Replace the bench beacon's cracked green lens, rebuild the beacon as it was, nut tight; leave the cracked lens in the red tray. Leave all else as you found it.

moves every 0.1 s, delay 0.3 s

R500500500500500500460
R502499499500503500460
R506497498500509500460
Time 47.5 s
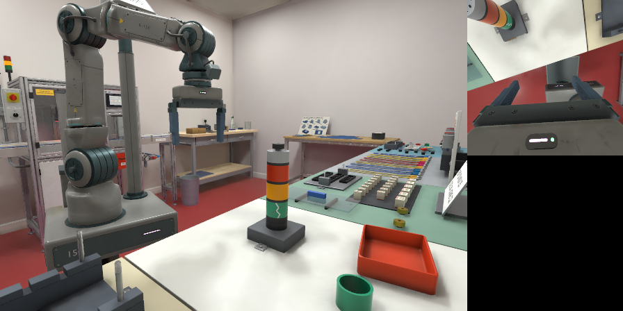C509 R480517401501600500418500442110e398441431

R512495497500520500470
R519492495500531500500
R526489493500540500500
R530488491500546500500
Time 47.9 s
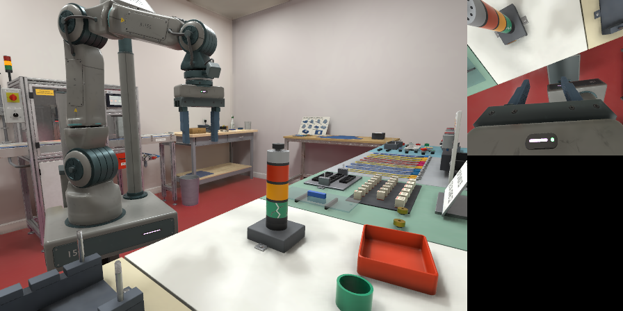C509 R482517401501600500414500450050e399441431

R532488490500550500500
R532488490500551500500
R532488490500551500500
R532488491500551500500
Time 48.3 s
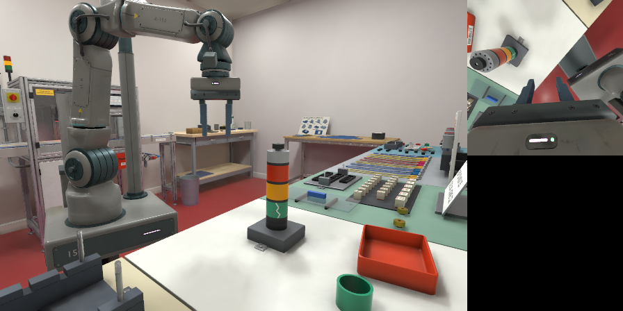C509 R493512398500600500400500506044e408442428

R533488491500551500500
R532489490500551500500
R531489490499548500500
R528490490499544500500
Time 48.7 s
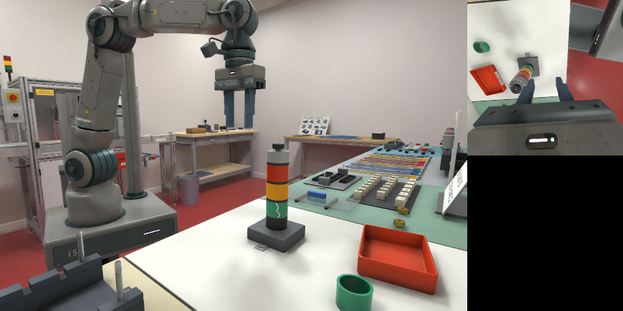C509 R506507394500600500429500571044e421445424

R522492493500535500500
R515495495500524500500
R508497497500513499500
R503499499500505499500
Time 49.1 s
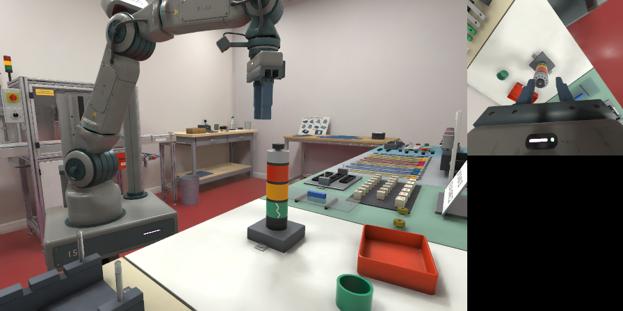C509 R518503390500600500487500599044e435450421

hold
hold
hold
R502503500500502500496
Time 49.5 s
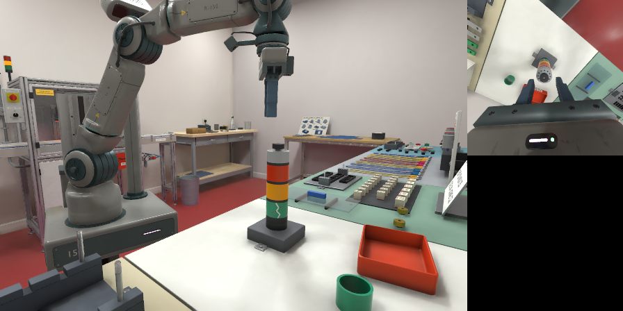C509 R521502389500600500504500600044e439453420

R506507499500505500500
R510516497500508500500
R511523496500511500500
R509528497500511500500
R506529499500509500500
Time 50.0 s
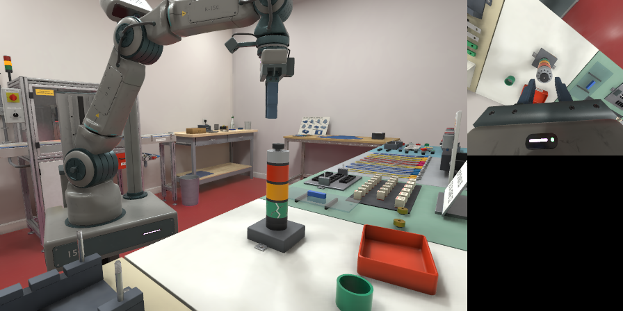C509 R522503389500600500508500600040e440453420

R503525500500505500500
R501518499
R500509499500501500500
hold
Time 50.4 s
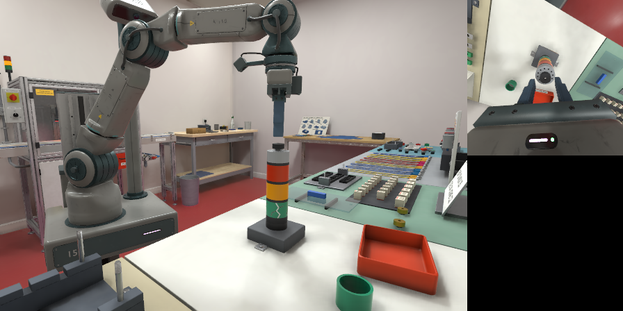C509 R526514388500600500522500598040e444455420

hold
hold
hold
R499500500500500500460
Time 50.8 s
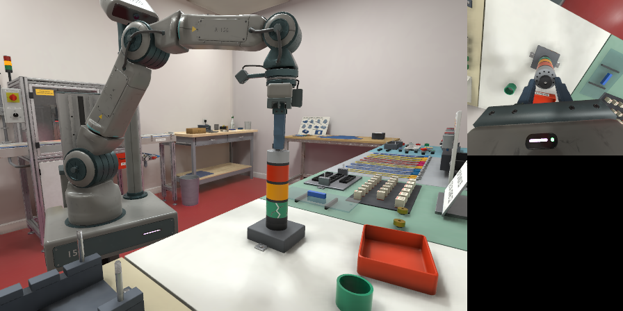C509 R526519388500600500524500597040e444456420

hold
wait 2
R500500500500493500500
R500500500500482500500
R500500500500467500500
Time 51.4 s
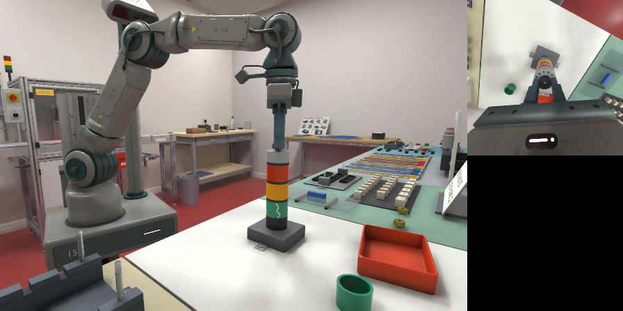C509 R526519388500600500524500597024e444456420

R500499499500454499500
R500499499500445499500
R500499499500443499500
R500499499500443499500
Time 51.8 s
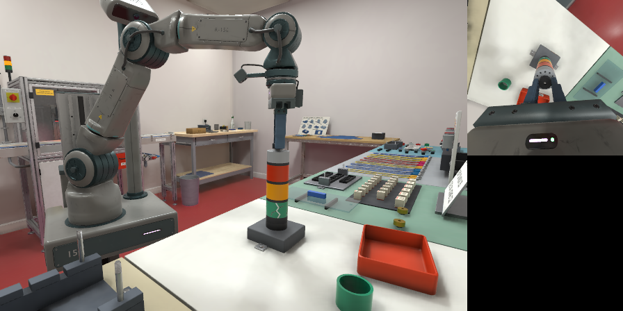C509 R526519388500600500501500600024e444456419

R500499499500443499500
R500499498500442499500
R500499498500443499500
R501499498500443499500
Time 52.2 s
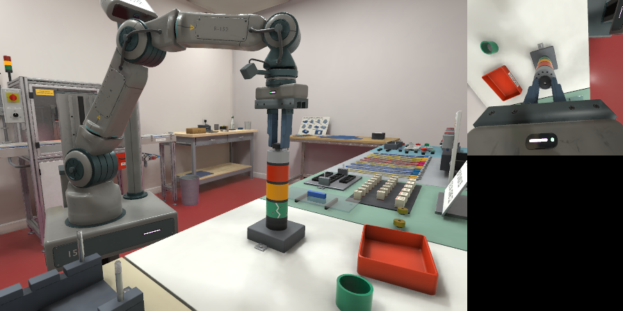C509 R526519388500600500430500571024e443455416

R501499498500443499500
R501499498500443499500
R501499498500443499500
R502499498500442499500
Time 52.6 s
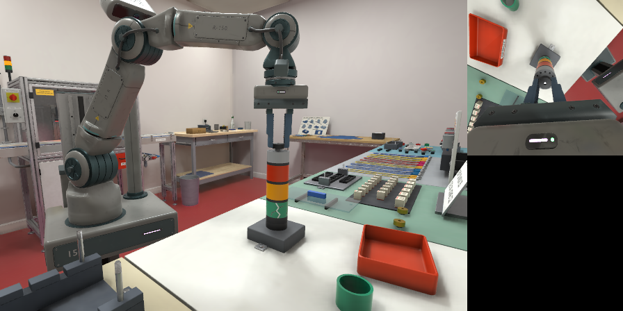C509 R526519389500600500400500497024e441455413

R502499499500442499500
R502499499500443499500
R502499499500443499500
R502499499500443499500
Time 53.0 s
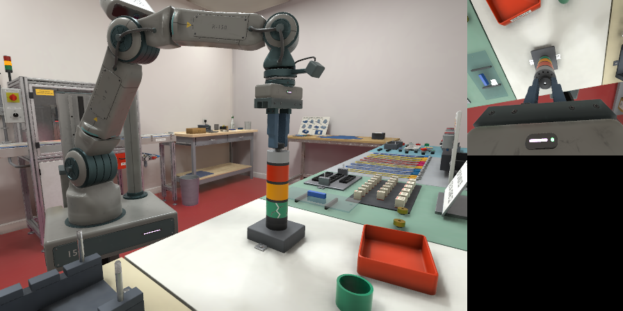C509 R526519388499600500433500425024e440456410

R502499499501443499500
R502499499501443499500
R502499499501442500500
R502499500500442500500
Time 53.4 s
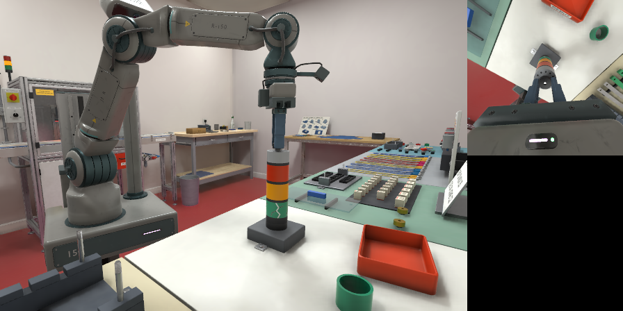C509 R526519388500600500508500400024e439456406

R502498500500443499500
R501498500501443500500
R501498500501443500500
R501498500501443499500
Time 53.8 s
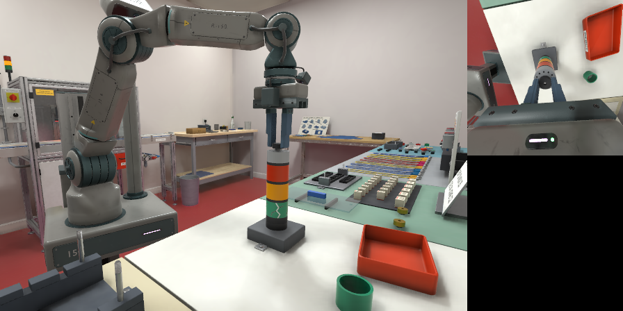C509 R526519388500600500578500438024e439457402

R501498500500443499500
R501498500500442500500
R500498500501442500500
R500498500501443500500
